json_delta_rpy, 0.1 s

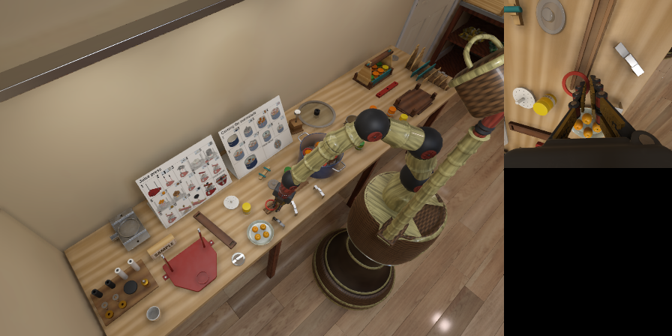R 443 377 56, 16 6 -99, -94 -30 -17, 7. Base. Camera 4 981 1435, 41 -40 -82, -70 -72 0

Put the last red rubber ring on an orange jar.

{"arm": {"position": {"x": -3.9, "y": -3.5, "z": 27.6}, "grip": 0.00}}
